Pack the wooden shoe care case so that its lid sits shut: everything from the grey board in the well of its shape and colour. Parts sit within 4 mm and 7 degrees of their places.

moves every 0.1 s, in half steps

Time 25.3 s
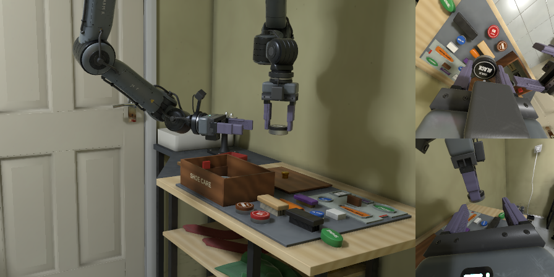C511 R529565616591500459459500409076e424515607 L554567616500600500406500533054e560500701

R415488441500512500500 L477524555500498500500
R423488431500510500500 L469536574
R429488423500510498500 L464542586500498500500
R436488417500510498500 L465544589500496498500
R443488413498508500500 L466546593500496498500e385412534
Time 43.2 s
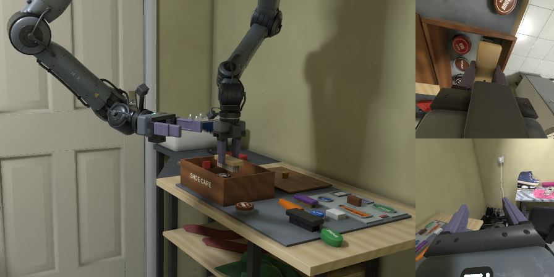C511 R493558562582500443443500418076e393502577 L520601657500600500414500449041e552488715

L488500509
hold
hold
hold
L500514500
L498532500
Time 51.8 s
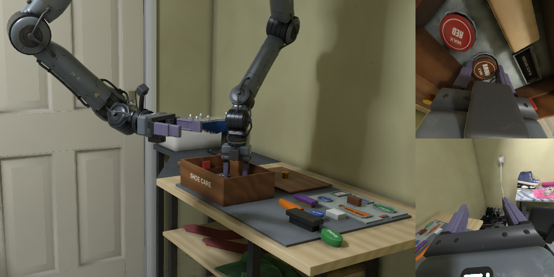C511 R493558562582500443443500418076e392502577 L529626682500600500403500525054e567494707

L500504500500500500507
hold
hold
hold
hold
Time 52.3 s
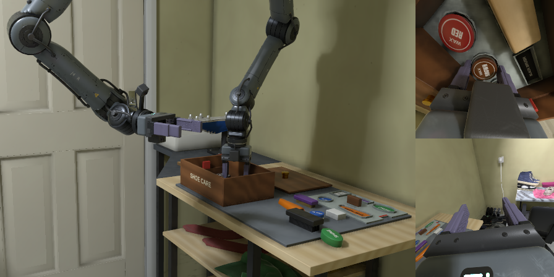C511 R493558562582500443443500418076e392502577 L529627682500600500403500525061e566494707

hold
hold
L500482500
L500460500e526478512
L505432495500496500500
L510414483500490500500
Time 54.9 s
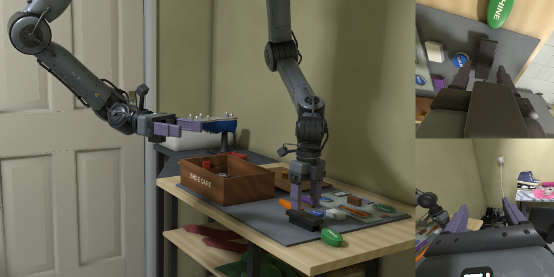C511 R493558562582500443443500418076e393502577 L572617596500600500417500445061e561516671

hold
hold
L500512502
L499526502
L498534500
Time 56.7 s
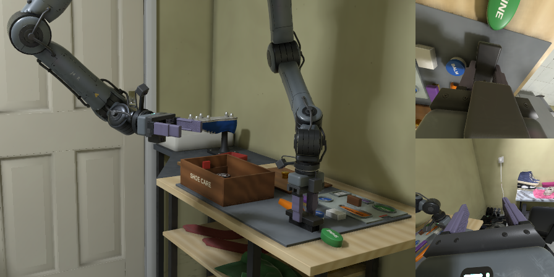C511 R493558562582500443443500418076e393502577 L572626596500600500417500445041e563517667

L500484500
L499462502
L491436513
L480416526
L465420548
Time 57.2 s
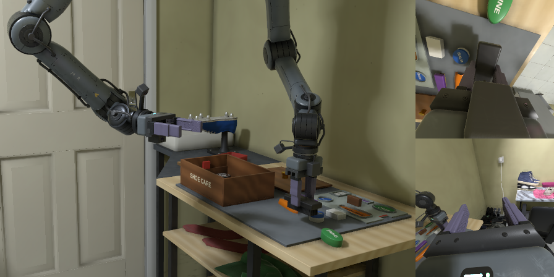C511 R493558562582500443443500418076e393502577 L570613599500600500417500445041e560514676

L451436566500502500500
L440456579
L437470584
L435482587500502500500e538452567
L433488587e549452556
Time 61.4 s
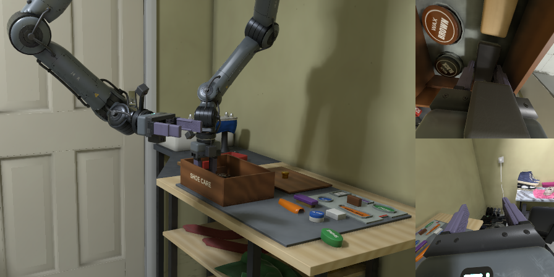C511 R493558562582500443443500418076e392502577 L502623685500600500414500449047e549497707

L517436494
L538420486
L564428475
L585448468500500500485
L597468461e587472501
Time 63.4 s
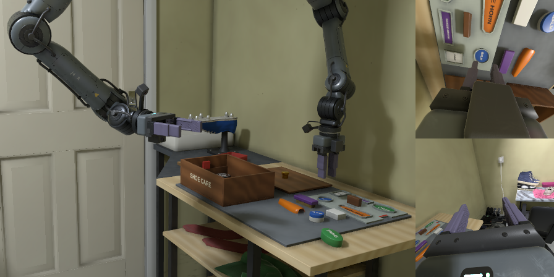C511 R493558562582500443443500418076e393502577 L602610649500600500414500449032e604480696

L590526465e504532460
L577530470e502534458
L550530479
L524526490
L508514498
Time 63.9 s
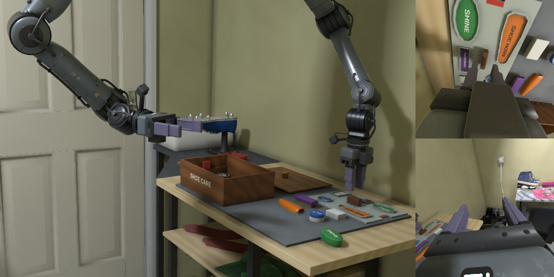C511 R493558562582500443443500418076e393502577 L619618642500600500414500449032e604489686

hold
hold
hold
L500514500
L502528500
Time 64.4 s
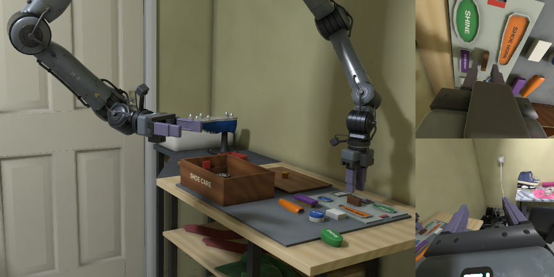C511 R493558562582500443443500418076e393502577 L620620642500600501414500449032e603490685

L502536500
L502536500
L500528500
L500516500
L500506500
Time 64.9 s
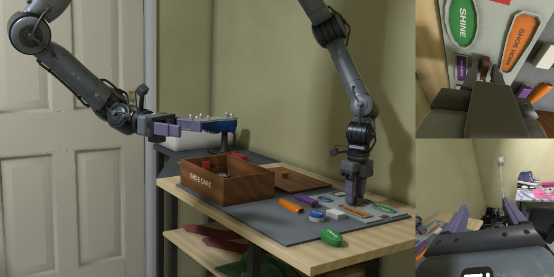C511 R493558562582500443443500418076e393502577 L620628642500600500414500449032e600496680

hold
L500500500500500500468
hold
hold
hold
hold
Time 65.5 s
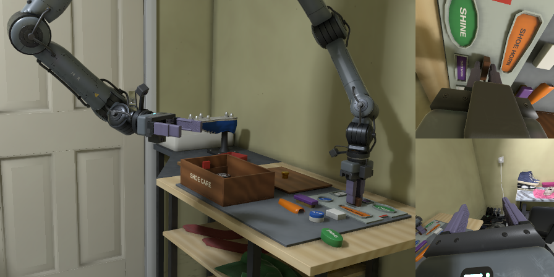C511 R493558562582500443443500418076e393502577 L620628642500600500414500449015e600496680

hold
hold
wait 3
L498482500500504500500
L496462501500510500500
L487444507500526498500
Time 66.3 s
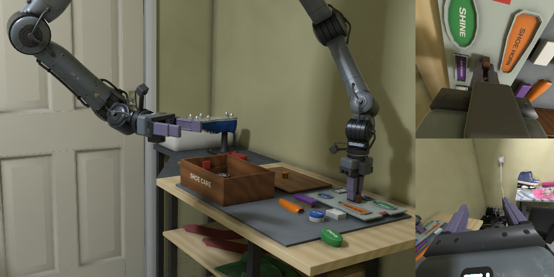C511 R493558562582500443443500418076e392502577 L619624642500600501412500452013e602493683

L472432511498544500500
L457436517500554502500
L449446519500556500500
L441458521500558500500
L438464524500558502500
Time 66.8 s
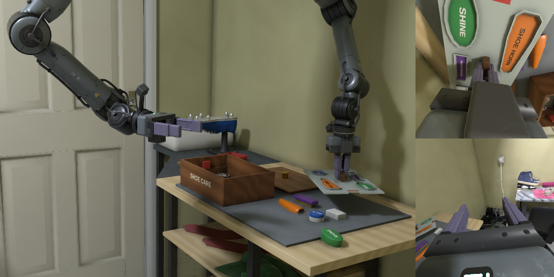C511 R493558562582500443443500418076e393502577 L607608646501600500400501500013e610477692

L436468523500556502500
L436472523500556500500
L434476525500558500500
L434476525500558500500
L432478526500558500500
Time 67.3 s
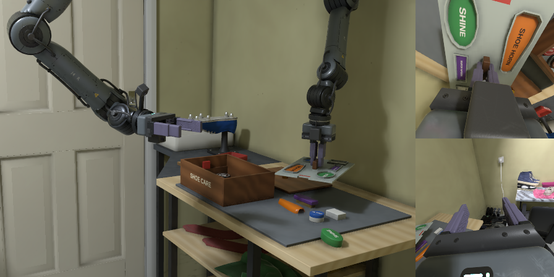C511 R493558562582500443443500418076e393502577 L589601653500600500415500553013e612470695

L432480524500556500500
L432480524500556500500
L432482526500558500500
L432484526500558502500
L430484526500558502500
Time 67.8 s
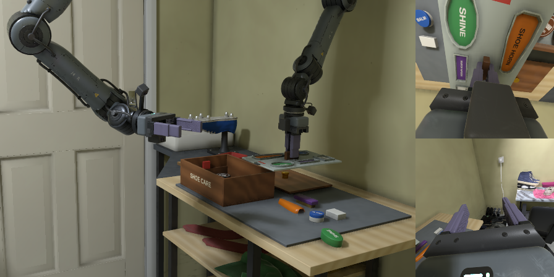C511 R493558562582500443443500418076e393502577 L570596659500600500457500590013e611469697

L430484526500558500500
L430486526500558500500
L430488524498558500500
L430490524498558500500
L428490527500558500500
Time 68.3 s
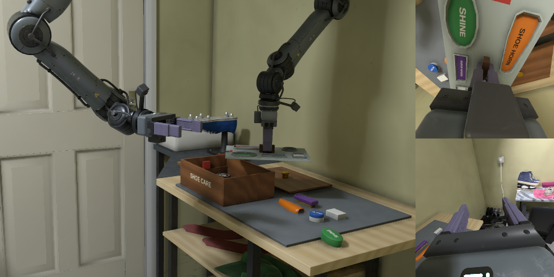C511 R493558562582500443443500418076e393502577 L550592666500600500511500599013e605474700

L428492527500558500500
L430496526500558500500
L430500526500558500500
L430506526500558500500
L432512524500558500500e456546491
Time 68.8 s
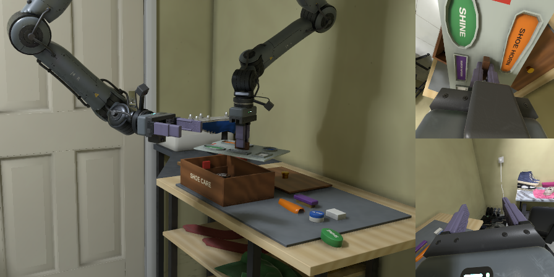C511 R493558562582500443443500418076e393502577 L531592673500600500562500579013e594485702

L439524522500554500500
L453534516500548500500
L472534511500530500500
L487528505500514500500
L497516503
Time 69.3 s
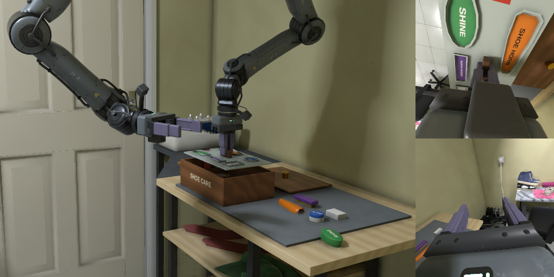C511 R493558562582500443443500418076e393502577 L520600677500600500586500552013e585494698

L500504500
hold
hold
L500504500
L500508500
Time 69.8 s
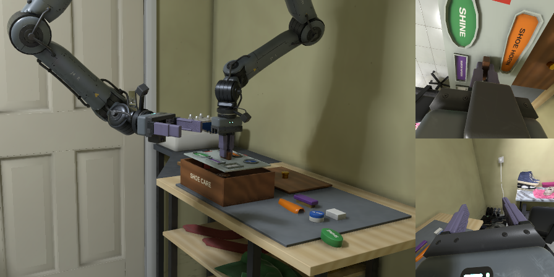C511 R493558562582500443443500418076e393502577 L520601677500600500586500551013e585494698

L500514498
L502518500
L500516500
L500512500
L500510498
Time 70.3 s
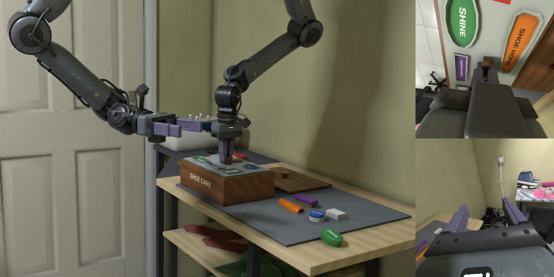C511 R493558562582500443443500418076e393502577 L519606677500600500586500551013e584495697

L501508498
L502506500
hold
hold
L502498500498500499500
L502492500
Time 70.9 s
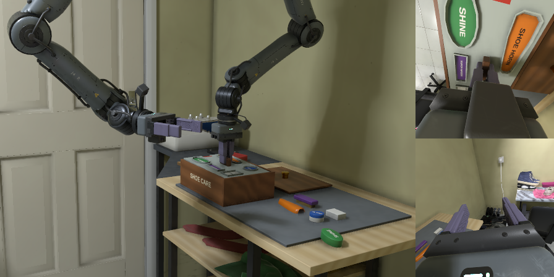C511 R493558562582500443443500418076e393502577 L520606677499600501586500551013e584495697

L500488500
L500486500498500499500
L500488498
L500492500
L500496500
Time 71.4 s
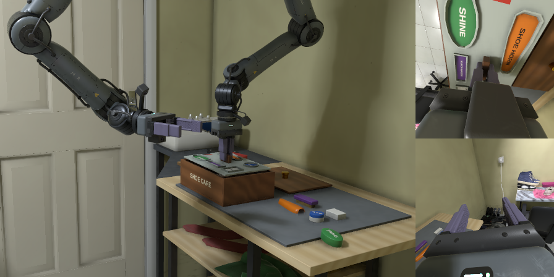C511 R493558562582500443443500418076e393502577 L520604676500600500586500551013e585495697

hold
hold
L500502500
L500504500
L500508498
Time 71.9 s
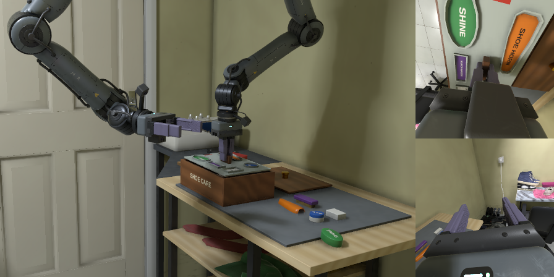C511 R493558562582500443443500418076e393502577 L520604676500600500586500551013e584495697

L500512498
L500512500
L500508500
L500504500500500498500
hold
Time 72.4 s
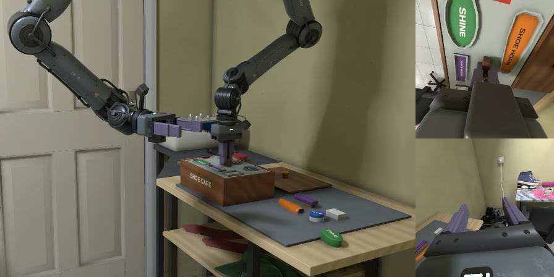C511 R493558562582500443443500418076e393502577 L520607676501600500586499551013e583496697

L500498502
hold
hold
hold
L500516500
L500532500
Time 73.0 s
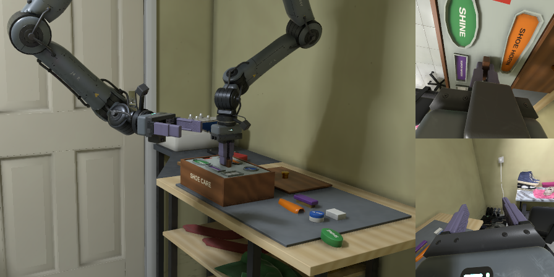C511 R493558562582500443443500418076e393502577 L520608676501600500586499551013e582497697

L500536498
L500532500
L500522500
L500512500500500500513
hold
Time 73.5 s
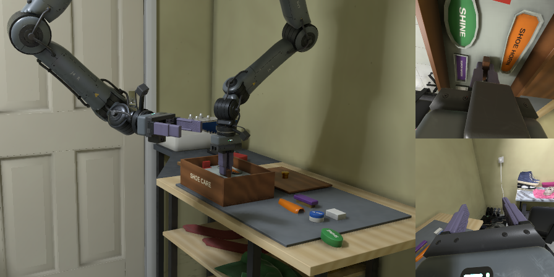C511 R493558562582500443443500418076e393502577 L520616676501600499586499551013e579499695

hold
hold
hold
hold
L500482500500500502540
L502462500500498502540
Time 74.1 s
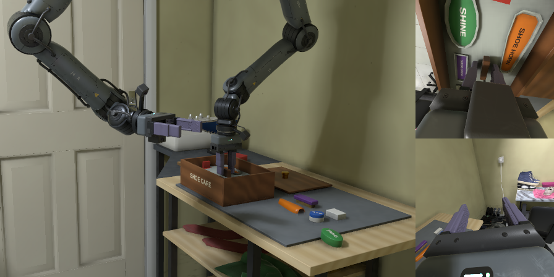C511 R493558562582500443443500418076e393502577 L520615676500600499586500551041e580499695

L513436493500490500527
L526422479500482500500
L552438460500468500500
L573466440500456500500
L584490431500452500500
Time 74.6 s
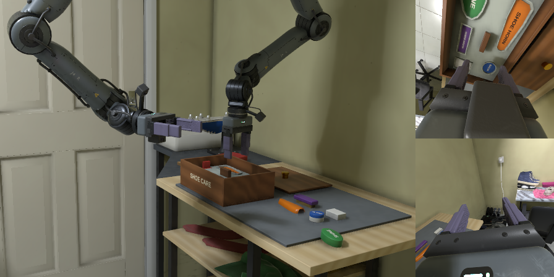C511 R493558562582500443443500418076e393502577 L530599668500600500571500570068e592489698

L586508431500450500500
L586520433500450500500
L586526433500450500500
L582530434500452500500
L581532436500452500500
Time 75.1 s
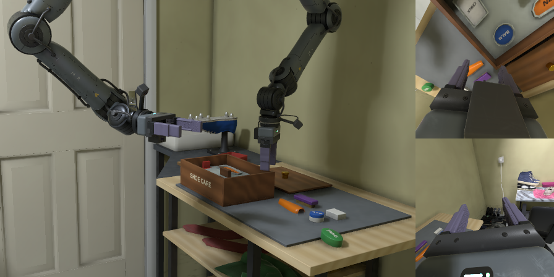C511 R493558562582500443443500418076e393502577 L554604650501600500532500595068e599486696

L581534436500450502500
L581534436500450502500
L580532434500452500500
L581530436500452500500
L582528434500450500500
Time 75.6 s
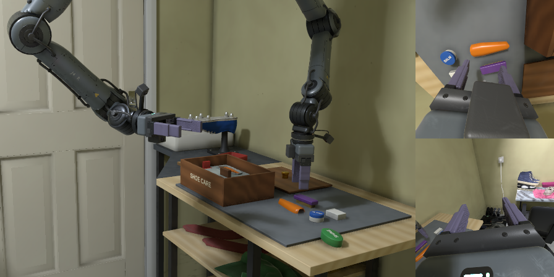C511 R493558562582500443443500418076e393502577 L577614632500600500485500599068e597493689

L582526434500452500500
L577520439500456500500
L569512445500462500500
L550506460500476500500
L531502476500490500500
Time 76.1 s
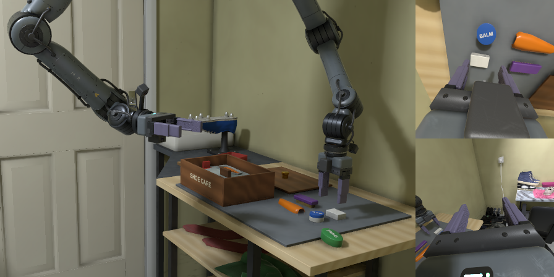C511 R493558562582500443443500418076e393502577 L597618617499600500449500586068e595501678

L514500490
hold
hold
hold
L500500500
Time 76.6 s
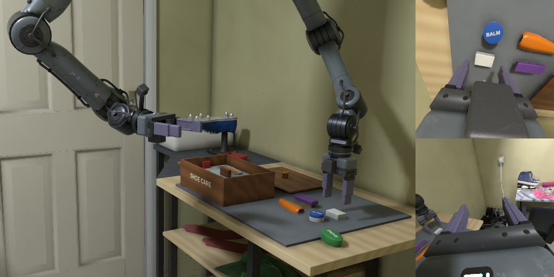C511 R493558562582500443443500418076e393502577 L599618616500600500449500586068e595501677

L500508500
L500522500
L500534498
L500540500
L500534500
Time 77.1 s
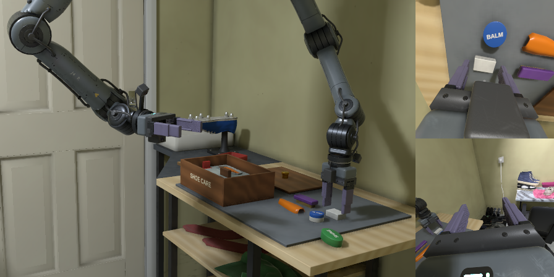C511 R493558562582500443443500418076e393502577 L599626616499600500449500586068e593504673

L500524500
L502512500
hold
hold
L500500500500502500468
hold
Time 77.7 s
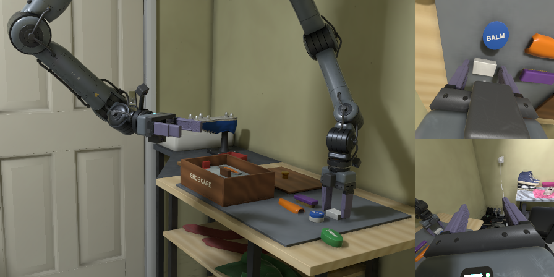C511 R493558562582500443443500418076e393502577 L599628616500600500449500586068e592505671

hold
hold
hold
hold
hold
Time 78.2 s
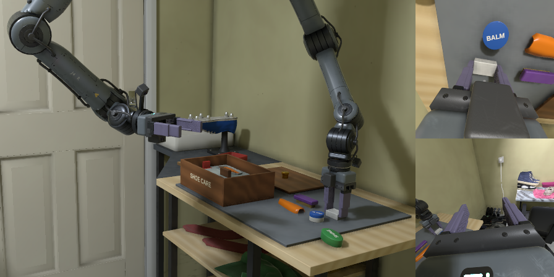C511 R493558562582500443443500418076e393502577 L599628615500600500449500586049e592505671

hold
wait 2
L491488504500496500500
L476474512500490500500
L449464527502474500500
L425460538500456500500
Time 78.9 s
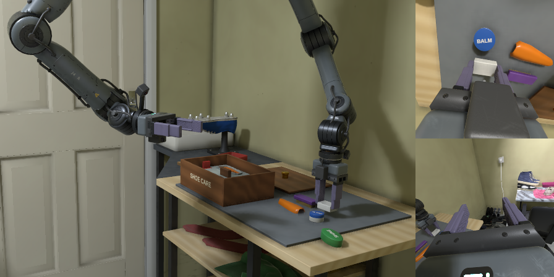C511 R493558562582500443443500418076e393502577 L591622619500600500437500578049e591503678

L412458543500446500500
L408458544500442500500e449488575
L408460542500442500500e442486573
L408460544500442500500
L408460544500442500500
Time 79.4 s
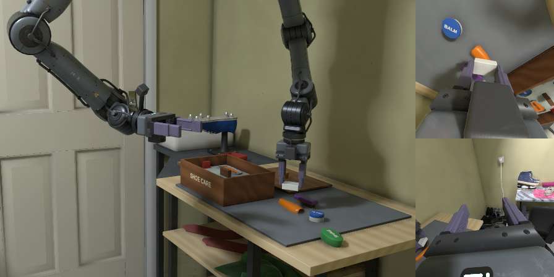C511 R493558562582500443443500418076e392502577 L565611631500600500406500533049e577499697

L408460544500442500500
L404462545500442500500
L406466545500442500500
L406470545500442500500
L404476545500442500500
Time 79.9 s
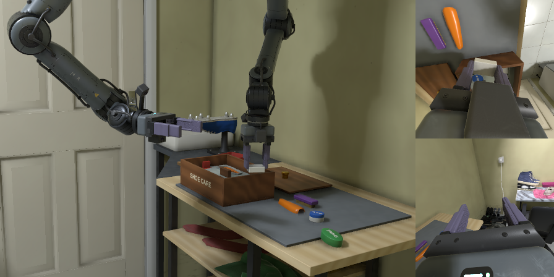C511 R493558562582500443443500418076e392502577 L539601643499600500403499477049e563492710

L410490544500446498500
L423504538500452498500
L450516523500470500500
L476522510500488500500
L494514501500496500500
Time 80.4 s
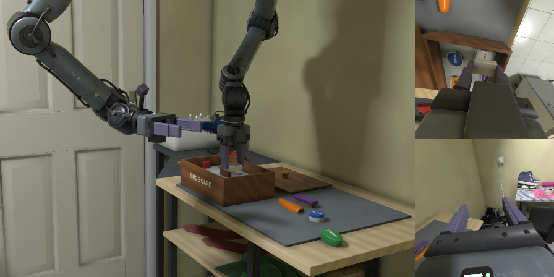C511 R493558562582500443443500418076e392502577 L524604650500600500414500449049e549491712

hold
hold
hold
L500512500
L500526500
L500538498500498500500
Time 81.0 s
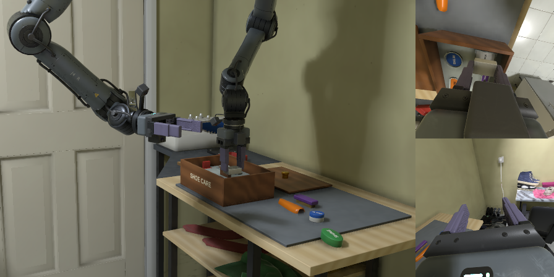C511 R493558562582500443443500418076e392502577 L524606650500600500414500449049e548492711

L500542500
L500538502
L500528500
L500516500
L500508500500500500510
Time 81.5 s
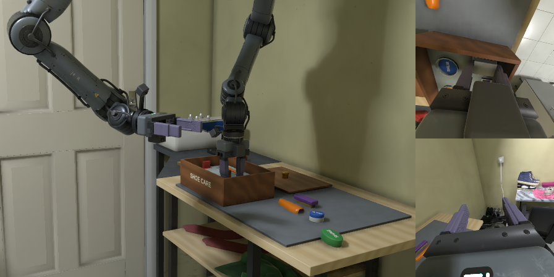C511 R493558562582500443443500418076e392502577 L524615650500600500414500448049e546496708

L500502500500500500506
hold
hold
hold
hold
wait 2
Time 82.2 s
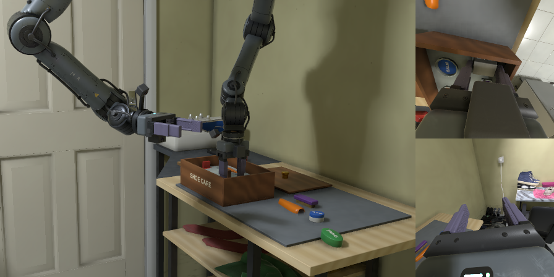C511 R493558562582500443443500418076e392502577 L524616650500600500414500448055e546496707

L500484500500500500507
L503464497
L514444482
L529434462500502500500
L548450438500504500500
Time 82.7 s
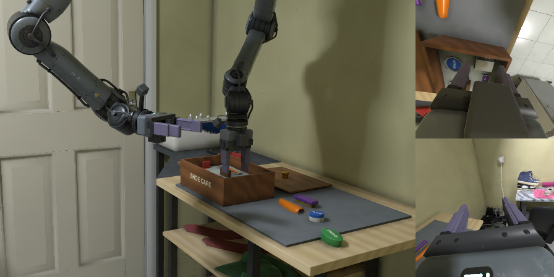C511 R493558562582500443443500418076e392502577 L527604646500600500414500449062e549493711

L559476423
L565498413500504500500
L565510413500504500500
L565518415500504500500
L564524418500504500500
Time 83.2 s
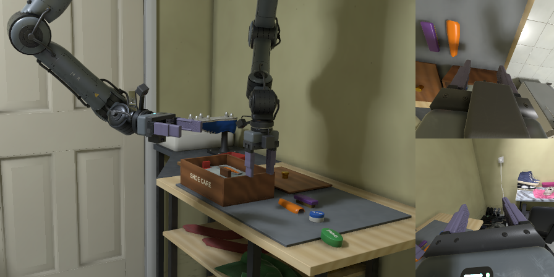C511 R493558562582500443443500418076e392502577 L545604623500600500412500452062e548502701

L564526418
L562528418500504500500
L562530418
L564528418500504500500
L563528416
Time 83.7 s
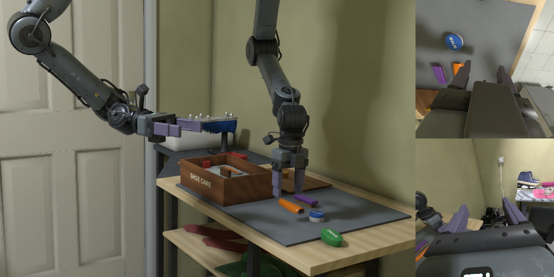C511 R493558562582500443443500418076e392502577 L563612601500600500410500455062e547514679

L563526416500504498500
L563524416
L562520418500504500500
L559514423
L553510431498502500500
